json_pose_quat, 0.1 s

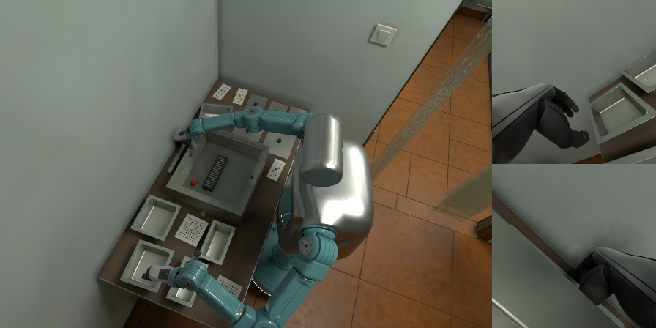R 654 -354 16, -7 2 -100, 97 -22 -7, 25, tips 15 18 124, 15 73 125, 6 43 74. L 575 337 208, 20 0 -98, -98 0 -20, 41, tips 15 -19 124, 21 -75 126, 4 -75 125. Base. Camera 322 548 1426, -1 -52 -86, -99 -11 7
{"right": {"position": [0.654, -0.354, 0.016], "rotation": [0.029, -0.781, -0.623, 0.020], "gripper": 0.025, "thumb": [0.015, 0.018, 0.124], "index": [0.015, 0.073, 0.125], "middle": [0.006, 0.043, 0.074]}, "left": {"position": [0.575, 0.337, 0.208], "rotation": [0.074, -0.704, 0.703, -0.072], "gripper": 0.041, "thumb": [0.015, -0.019, 0.124], "index": [0.021, -0.075, 0.126], "middle": [0.004, -0.075, 0.125]}, "base": [0.000, 0.000, 0.000]}

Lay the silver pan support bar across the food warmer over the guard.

{"right": {"position": [0.654, -0.355, 0.014], "rotation": [0.029, -0.781, -0.623, 0.022], "gripper": 0.030, "thumb": [0.015, 0.017, 0.124], "index": [0.015, 0.078, 0.125]}, "left": {"position": [0.576, 0.337, 0.208], "index": [0.021, -0.074, 0.125]}}
